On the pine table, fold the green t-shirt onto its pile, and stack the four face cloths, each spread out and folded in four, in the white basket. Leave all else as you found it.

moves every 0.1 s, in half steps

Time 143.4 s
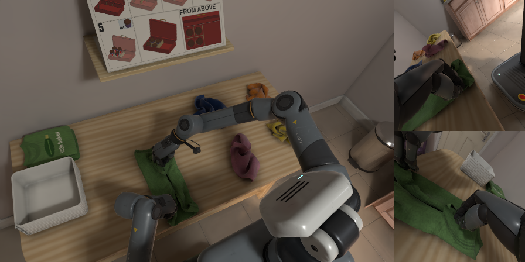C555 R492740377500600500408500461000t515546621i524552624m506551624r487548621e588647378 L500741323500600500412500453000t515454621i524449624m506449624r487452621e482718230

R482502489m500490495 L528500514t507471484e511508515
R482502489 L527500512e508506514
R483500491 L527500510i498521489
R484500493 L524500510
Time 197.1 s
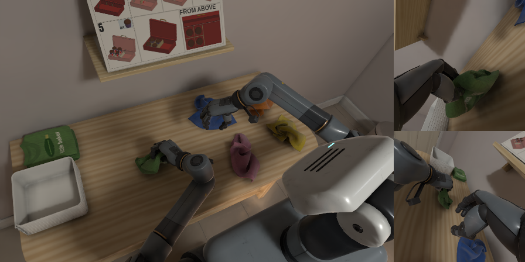C555 R538692392500600500401500512035t517521623i526572625m506572625r485572621e640663357 L490722372451587507550535421003t517459621i525440624m506438624r487443621e486698269

L484462512493504495500
L481462511492504493500
L480462509490504494500
L480462509491504496500
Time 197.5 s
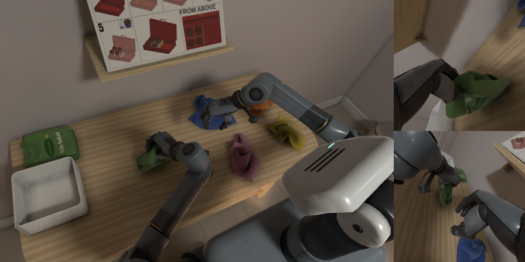C555 R538692392500600500401500512035t517521623i526572625m506572625r485572621e640663357 L486714374455589502549527417003t517459621i525440624m506439624r487443621e483696272

L480464509493506495500
L481468506493506495500
L480470505491506496500e499496510
L477470504491508496500e498496508
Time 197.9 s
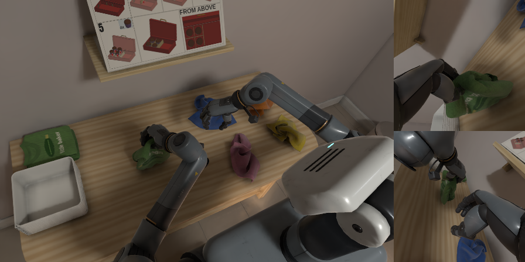C555 R538692392500600500401500512035t517521623i526572625m506572625r485572621e640663357 L482707376458591499546520413003t517459621i525440624m506439624r487443621e482695275

L475472500494510497500
L473472497494512497500
L470474496492514498500
L465474495492518498500
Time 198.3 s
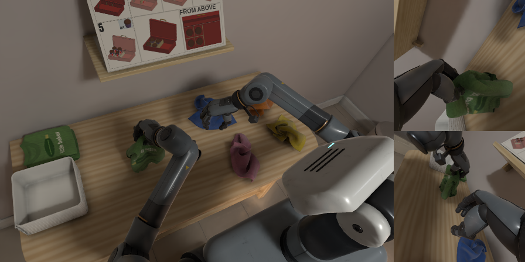C555 R538692392500600500401500512035t517521623i526572625m506572625r485572621e640663357 L476701375460592498537514408003t517459621i525440624m506439624r487444621e479693275

L464474493494520497500
L463474491492522498500
L463476491492522498500
L465478490492522498500
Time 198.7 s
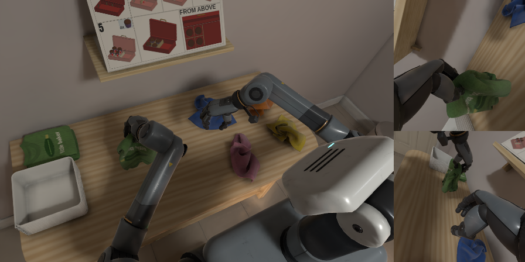C555 R538692392500600500401500512035t517521623i526572625m506572625r485572621e640663357 L468696374462592499522508403003t517459621i525440624m506439624r487444621e473691273

L465478490492522498500
L465478490493522499500
L467480491495520498500
L470484492495518498500
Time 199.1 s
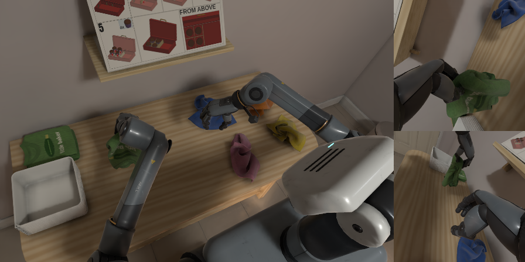C555 R538692392500600500401500512035t517521623i526572625m506572625r485572621e640663357 L461692372463593500506503400003t518459621i525440624m506439624r487444621e467689270

L474484491496516500500
L481488495496514500500i498521491
L485490497496510500500
L490494499r500501500
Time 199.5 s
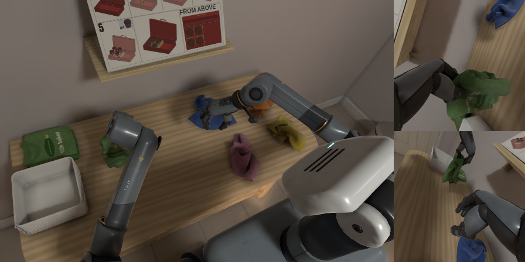C555 R538692392500600500401500512035t517521623i526572625m506572625r485572621e640663357 L457689371462593501497500400003t518459621i525440624m506439624r487444621e463687270

L497498499500502500500m500511495
hold
Lm500511496
hold
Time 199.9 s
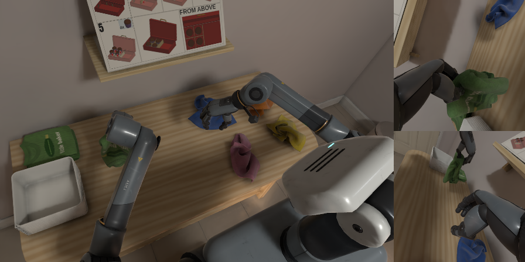C555 R538692392500600500401500512035t517521623i526572625m506572625r485572621e640663357 L456689371462593501497500400003t518459621i525440624m506439624r487444621e463687269

Lr500501500
Lt504471485
hold
hold
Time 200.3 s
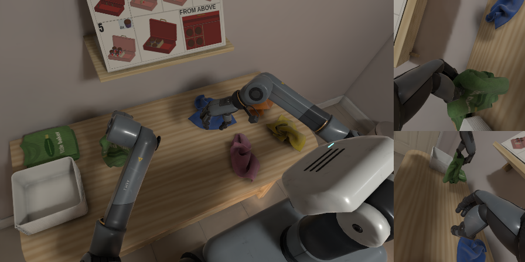C555 R538692392500600500401500512035t517521623i526572625m506572625r485572621e640663357 L457689371462593501497500400003t518459621i525439625m506439625r487444621e463687269

Li498522491m500511495r500501500
hold
hold
Lr500502500
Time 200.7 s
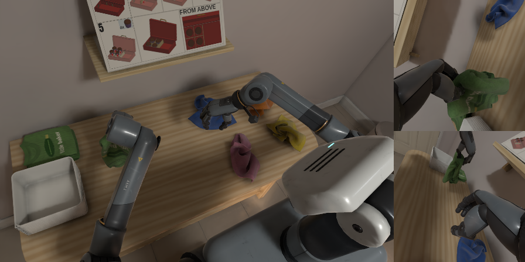C555 R538692392500600500401500512035t517521623i526572625m506572625r485572621e640663357 L457689371462593501497500400003t518459621i525440625m506439624r487445621e463687269

hold
hold
hold
hold
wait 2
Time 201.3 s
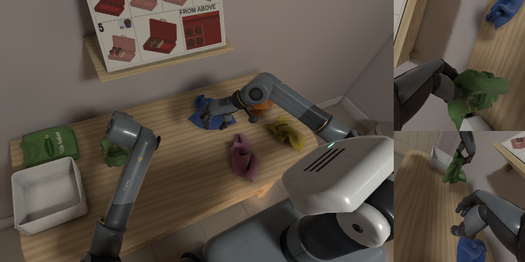C555 R538692392500600500401500512035t517521623i526572625m506572625r485572621e640663357 L457689371462593501497500400003t518459621i525439625m506439624r487446622e463687269

Lt504470484
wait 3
L499500498
L498500497 B500500499
R502500499 B500500498
R504498500 L496498498 B500500495
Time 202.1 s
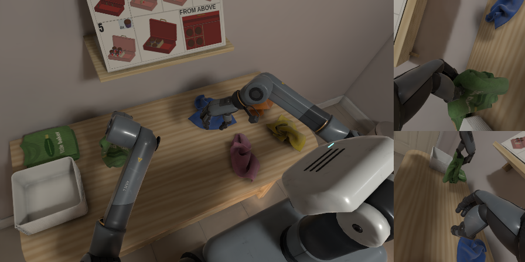C555 R539692392500600500401500512035t517521623i526572625m506572625r485572621e640663357 L456690371462593501497500400003t518459622i525439625m506439624r487446622e463687269

R508498502 L495498496500498500500 B500500493
R510500501500502500500 L494500494 B500500491
R510500501 L493500492500498500500 B500500490
R508500502500502500500 L489498488500498500500 B500500488
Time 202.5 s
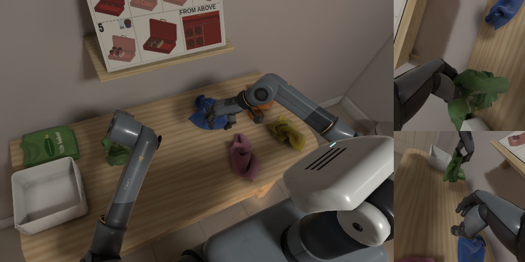C555 R544692393500600500401500515035t517521623i526572625m506572625r485572621e644662354 L458690372462593502496500400003t518459622i525439625m506439624r487446622e463687270

R507500501 L485498486500496500500 B500500486
R506500499500502500500 L483500482498494501500i498523490 B500500485
R506500499 L480500481498494501500 B500500484
R505500502 L478500478500494500500 B500500483
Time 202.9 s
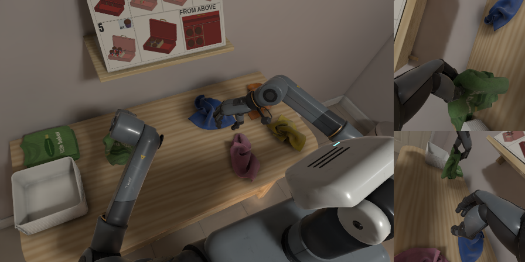C555 R551692393500600500402500521035t517521623i526572625m506572625r485572621e649662349 L459689373462593501495500400003t518459622i525439625m506439624r487446622e463687272

R505498502 L475500475500494500500 B500500481
R504498500500502500500 L474500474500494500500 B500500480
R504500500 L472500475500494500500 B500500479
R504500500 L470500471500492500500 B500500478
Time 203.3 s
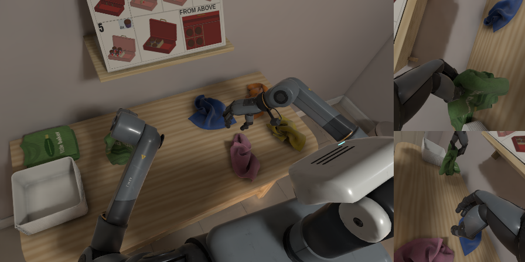C555 R560692394500600500404500527035t517521623i526572625m506572625r485572621e655662344 L460690374462593502494500400003t518459622i525439625m506439624r487446622e463688273

R504500500 L469498469500490500500 B500500477
R504500500500502500500 L468498468498490501500 B500500477
R504500500 L465500467498492501500 B500500476
L462500466500492500500 B500500476
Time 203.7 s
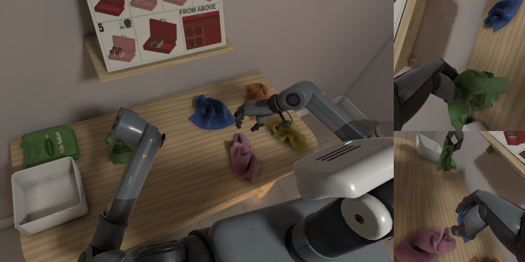C555 R570692394500600500406500535035t517521623i526572625m506572625r485572621e661662336 L460689374462593502493499400003t518459622i525439625m506439624r487446622e462688274

R502500499 L462500466500490500500 B500500475
L464500465500490500500 B500500476
L464498465500490500500 B500500476
L461498464498490501500 B500500476
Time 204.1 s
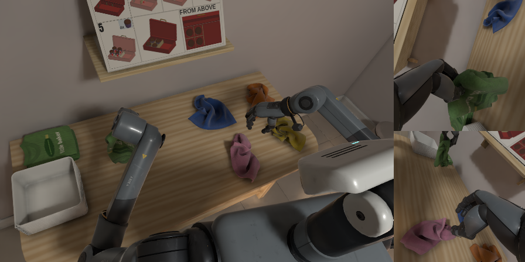C555 R580692393500600500409500542035t517521623i526572625m506572625r485572621e667662329 L460689374463593503493500400003t518459622i525439625m506439624r487446622e462689274

L461500464498490501500 B500500476
L464500465500490500500 B500500476
L464500465500490500500 B500500477
R498498501 L462500466500492500500 B500500478
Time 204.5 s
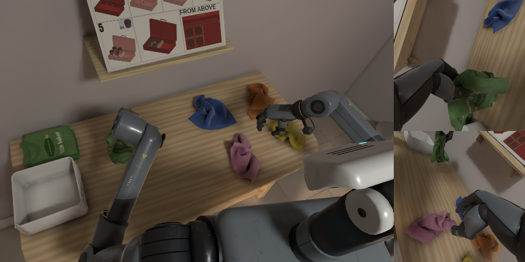C555 R589692391500600500412500548035t517521623i526572625m506572625r485572621e671662321 L460689374463593502494500400003t518459622i525439625m506439624r487446622e463689274

R496498500 L462500466498492501500 B500500479
R496500500 L465500467498490501500 B500500480
R496500500500498500500 L468500468500490500500 B500500481
R497500502 L469500469500492500500 B500500483
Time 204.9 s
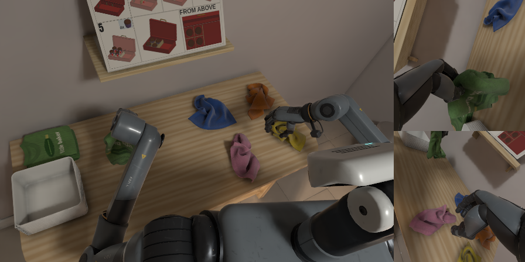C555 R596692390500600500415500553035t517521623i526572625m506572625r485572621e674662315 L459690374462593502495500400003t518459622i525439625m506439624r487446622e463689273

R496500500 L471500473500494500500 B500500484
R496500500 L475498475500494500500 B500500485
R494500501502498499500 L476500477500494500500 B500500486
R494500501 L476500477498494501500 B500500488
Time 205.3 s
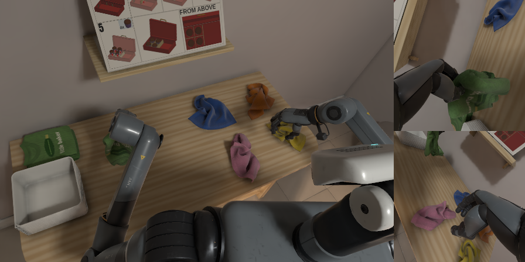C555 R601692388500600500417500556035t517521623i526572625m506572625r485572621e676662311 L459689373463593502495500400003t518459622i525439625m506439624r487446622e464689272

R494498501500498500500 L479500480498494501500 B500500490
R492498502 L480498481500494500500 B500500492
R492500502 L484500484500496500500 B500500494
R492502502500498500500 L486500487500496500500 B500500496
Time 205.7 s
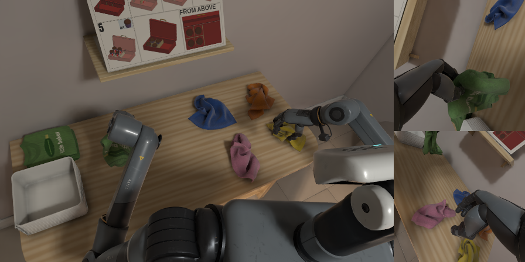C555 R603692388500600500418500557035t517521623i526572625m506572625r485572621e677662309 L457689371462593501496500400003t518459622i525439625m506439624r487446622e465689271

R494500501 L490500490 B500500497
R494500501500498500500 L493500492
R495500503 L495500496500498500500
R495500503 L495500496
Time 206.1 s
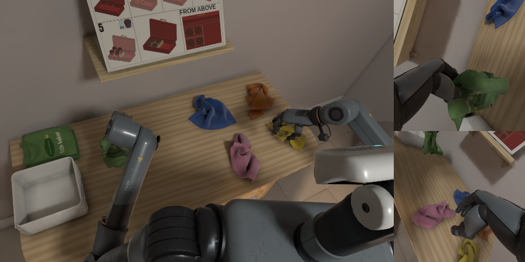C555 R602692388500600500418500557035t517521623i526572625m506572625r485572621e676663310 L456689370463593501497500400003t518459622i525439625m506439624r487446622e465689270

hold
hold
hold
hold
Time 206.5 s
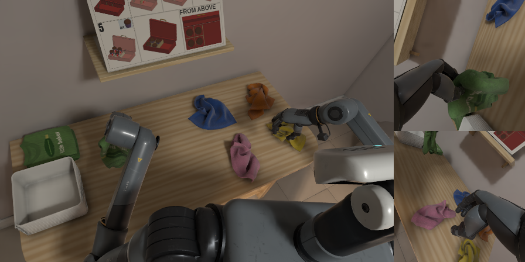C555 R602692388500600500418500557035t517521623i526572625m506572625r485572621e676663310 L456690370463593501498500400003t518459622i525439625m506439624r487446622e465689269

hold
hold
hold
hold
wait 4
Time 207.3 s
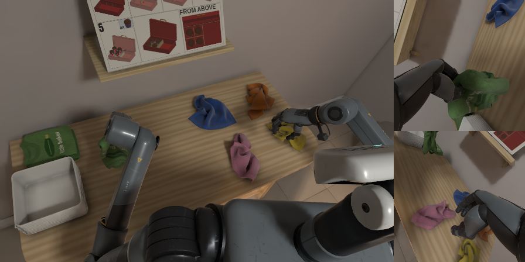C555 R602692388500600500418500557035t517521623i526572625m506572625r485572621e676663310 L456690370463593500498500400003t518459622i525439625m506439624r487446622e465689269

L493496504500506500500
L486492508500510500500
L481490511497514499500
L477490513497516499500
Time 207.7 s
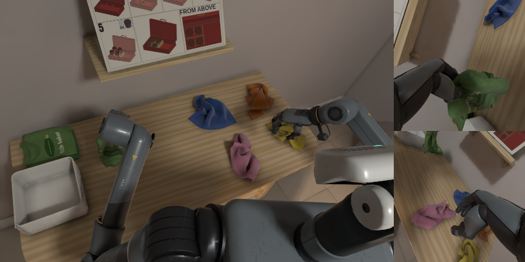C555 R602692388500600500418500557035t517521623i526572625m506572625r485572621e676663310 L453688371463593502491499400003t518459622i525439625m506439624r487446622e463687270

L476488514498520501500
L474486515498522501500
L470484517497522502500
L467486519497522502500
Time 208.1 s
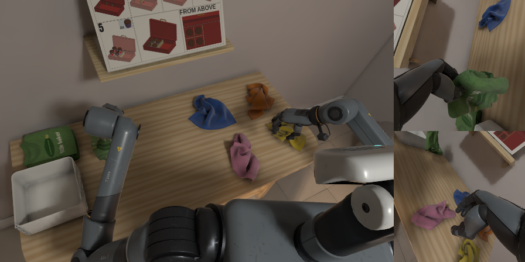C555 R602692388500600500418500557035t517521623i526572625m506572625r485572621e676663310 L447686375463593506476497403002t518459622i525439625m506439624r487446622e459684273

L465486520498524501500
L466488517498524501500
L466490517497522502500
L466492517497522502500
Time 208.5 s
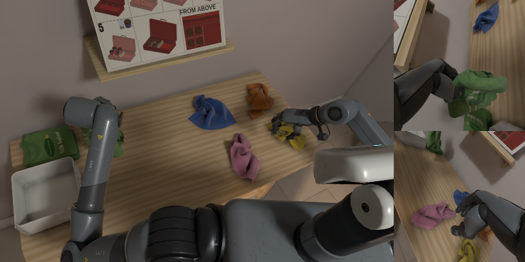C555 R602692388500600500418500557035t517521623i526572625m506572625r485572621e676663310 L440683379463592510460494409002t518458621i525439625m506439624r487446622e454680277

L466494517497522502500
L463496516497520502500
L461498517497520502500
L460496518495520503500
